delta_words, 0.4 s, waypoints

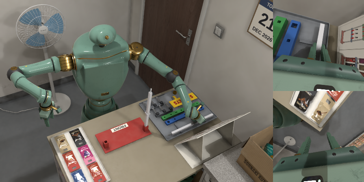R -431 1369 1098, 1 100 0, -16 0 -99, 55. L 566 1520 1292, 61 71 35, 51 -1 -86, 15. Base. Camera 1543, 5 70 71, 100 -7 0

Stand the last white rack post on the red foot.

L up 17 tipaway 0 close 15 B500500500
